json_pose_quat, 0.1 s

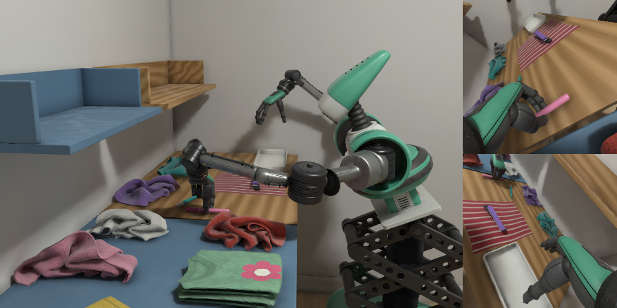R 478 -360 204, -1 1 -100, 87 50 0, 96, tips 15 -12 123, 21 106 124, 4 106 125, -13 107 122, -28 104 102. L 645 253 18, -1 0 -100, -2 100 0, 11, tips 15 -31 124, 24 -57 125, 6 -56 125, -10 -41 57, -21 -40 52. Base. Camera 372 1543 511, 15 -96 -23, -99 -15 0
{"right": {"position": [0.478, -0.360, 0.204], "rotation": [0.005, -0.500, -0.866, -0.001], "gripper": 0.096, "thumb": [0.015, -0.012, 0.123], "index": [0.021, 0.106, 0.124], "middle": [0.004, 0.106, 0.125], "ring": [-0.013, 0.107, 0.122], "little": [-0.028, 0.104, 0.102]}, "left": {"position": [0.645, 0.253, 0.018], "rotation": [0.004, 0.008, -1.000, -0.002], "gripper": 0.011, "thumb": [0.015, -0.031, 0.124], "index": [0.024, -0.057, 0.125], "middle": [0.006, -0.056, 0.125], "ring": [-0.010, -0.041, 0.057], "little": [-0.021, -0.040, 0.052]}, "base": [0.000, 0.000, 0.000]}

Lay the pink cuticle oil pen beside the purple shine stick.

{"right": {"position": [0.477, -0.360, 0.204]}, "left": {"position": [0.644, 0.252, 0.038], "rotation": [0.003, 0.008, -1.000, -0.002], "gripper": 0.000, "thumb": [0.016, -0.043, 0.121], "index": [0.023, -0.051, 0.123], "middle": [0.006, -0.051, 0.122], "ring": [-0.011, -0.042, 0.056]}}
